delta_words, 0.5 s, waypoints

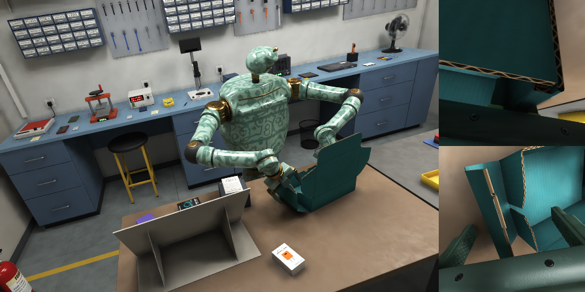R 189 703 875, 44 87 21, 78 -49 38, 108. L 449 756 982, 25 83 -49, 90 -1 44, 10. Base. Camera 785, -6 47 88, 99 14 0

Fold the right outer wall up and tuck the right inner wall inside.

R right 7 down 7 away 3 tipaway 0 L right 0 tipaway 0 close 1 B500500500
